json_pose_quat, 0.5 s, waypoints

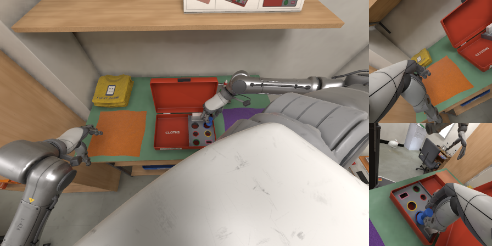R 319 -396 90, 0 0 -100, 32 95 0, 18, tips 16 33 134, 26 67 136, 6 67 135, -11 46 60. L 480 98 190, 0 0 -100, -81 59 0, 104, tips 9 10 133, 25 -112 135, 6 -113 135, -11 -113 131. Base. Head -40 60. Camera 106 -45 711, 39 -32 -86, -64 -77 0
{"right": {"position": [0.319, -0.396, 0.090], "rotation": [0.001, -0.163, -0.987, -0.001], "gripper": 0.018, "thumb": [0.016, 0.033, 0.134], "index": [0.026, 0.067, 0.136], "middle": [0.006, 0.067, 0.135], "ring": [-0.011, 0.046, 0.060]}, "left": {"position": [0.480, 0.098, 0.190], "rotation": [0.002, 0.454, -0.891, -0.001], "gripper": 0.104, "thumb": [0.009, 0.010, 0.133], "index": [0.025, -0.112, 0.135], "middle": [0.006, -0.113, 0.135], "ring": [-0.011, -0.113, 0.131]}, "base": [0.000, 0.000, 0.000], "head": [-0.695, 1.040]}

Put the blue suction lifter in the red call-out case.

{"right": {"position": [0.322, -0.390, 0.082], "rotation": [-0.001, -0.156, -0.988, 0.001], "gripper": 0.003, "thumb": [0.017, 0.047, 0.130], "index": [0.025, 0.058, 0.133], "middle": [0.006, 0.061, 0.133]}, "left": {"position": [0.478, 0.098, 0.190], "rotation": [0.002, 0.454, -0.891, 0.000]}}
